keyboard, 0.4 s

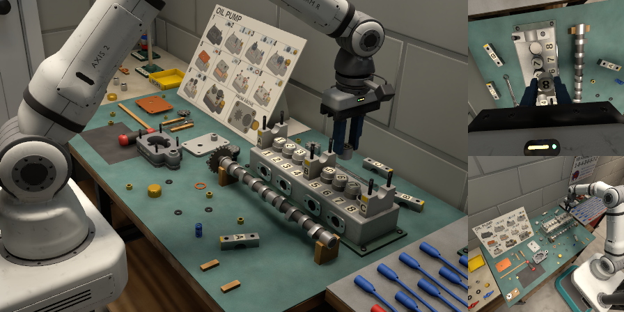R 227 526 1001, 0 100 0, -85 0 -53, 29. Base. Camera 709, 1 48 88, 100 -1 0

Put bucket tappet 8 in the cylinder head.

> d37 f43 s24 q2 x9
